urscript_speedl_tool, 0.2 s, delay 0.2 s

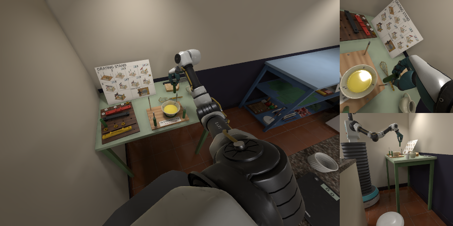R 31 452 660, 3 100 2, -78 2 63, 10, tips 15 35 124, 24 60 125, 6 61 126, -10 43 56, -22 42 51. Base. Head -36 49. Camera 1548, 0 75 66, 100 0 0

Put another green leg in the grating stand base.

speedl(in_tool([-0.014, 0.000, 0.024, -0.02, -0.02, 0.08]), a=5)
rq_move(255)
set_thumb([0.000, 0.000, 0.000])
set_index([0.000, 0.000, 0.000])
set_middle([0.000, 0.000, 0.000])
set_ring([0.000, 0.000, 0.000])
set_little([0.000, 0.000, 0.000])
set_base([0.000, 0.000, 0.00])
set_head([0.00, 0.00])
